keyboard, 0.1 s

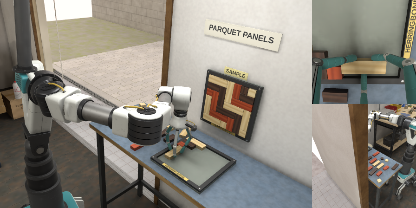R 133 769 1012, 0 100 0, -96 0 -26, 42, tips 0 -26 199, 22 13 199, -27 15 200. Base. Camera 797, 2 46 89, 100 -5 0

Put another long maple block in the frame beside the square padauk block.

> f1 s1 x15 thumb 0 -1 0 index 2 -1 0 middle -4 3 1
